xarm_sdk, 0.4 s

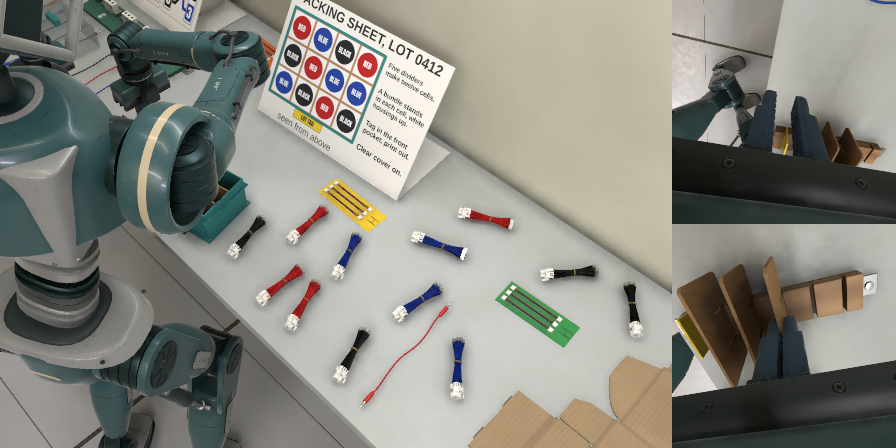R 441 84 74, 0 0 -100, 87 -49 0, 2. L 390 264 124, 0 -1 -100, 87 -49 0, 16. Base. Camera -527 -618 1132, 60 17 -78, 28 -96 0
right.set_servo_cartesian([440.9, 84.1, 73.8, 180.0, -0.3, 60.5])
right.set_gripper_position(14)
left.set_servo_cartesian([389.9, 263.5, 123.5, 179.8, 0.5, 60.5])
left.set_gripper_position(125)
base.move(0.0, 0.0, 0.0)

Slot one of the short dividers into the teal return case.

right.set_servo_cartesian([439.2, 82.2, 125.0, 179.9, -0.4, 53.3])
right.set_gripper_position(1)
left.set_servo_cartesian([389.8, 263.5, 123.6, 179.8, 0.4, 60.5])
base.move(-0.1, 0.0, 0.0)
